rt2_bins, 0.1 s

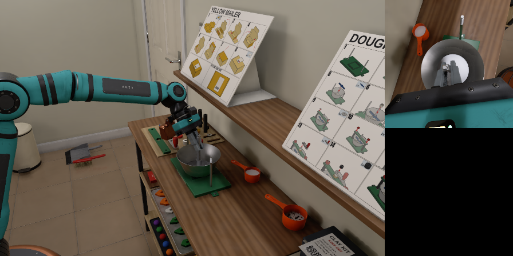R 849 82 124, 31 -49 -82, -84 -54 0, 10. Base. Camera 557 -900 722, 23 86 -45, 96 -27 -2

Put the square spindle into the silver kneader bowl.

0 128 128 125 128 128 128 254 128 128 128
